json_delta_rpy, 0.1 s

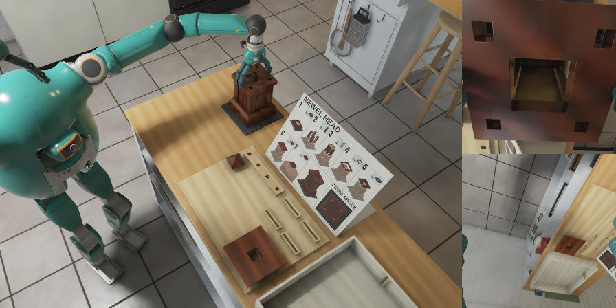R 209 -54 566, 26 0 -96, 0 100 0, 126, tips 0 -75 146, 12 74 147, -12 74 147. L 436 674 202, 1 1 -100, 39 92 2, 126, tips 0 75 145, 12 -70 147, -12 -70 147. Base. Camera 1005 -289 1194, -35 49 -80, 82 57 0

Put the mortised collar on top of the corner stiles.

{"left": {"position": {"x": 0.0, "y": 0.2, "z": -3.3}, "grip": 0.89}}
